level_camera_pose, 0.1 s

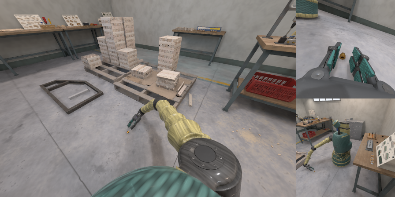R -197 945 640, -57 26 -78, -81 0 59, 36. Base. Camera 1007, 0 64 77, 100 0 0
R451736410443526422419500559036 B500500500

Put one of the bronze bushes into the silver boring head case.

R451738410443526422419500559036
